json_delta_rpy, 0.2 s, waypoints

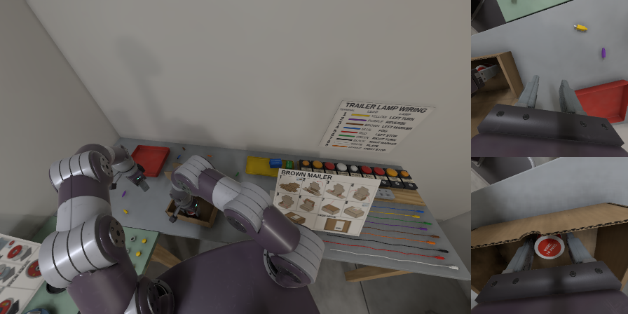R 419 90 21, 5 -3 -100, 52 86 0, 64. L 545 279 161, 1 0 -100, 77 64 0, 42. Base. Camera 18 -21 852, 62 -19 -76, -29 -96 0

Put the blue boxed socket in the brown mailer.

{"right": {"position": {"x": -0.1, "y": 0.3, "z": 22.0}}, "left": {"position": {"x": 0.1, "y": 0.0, "z": 0.0}}, "base": {"forward": 0.0, "left": 0.1, "turn_left": 0.0}}
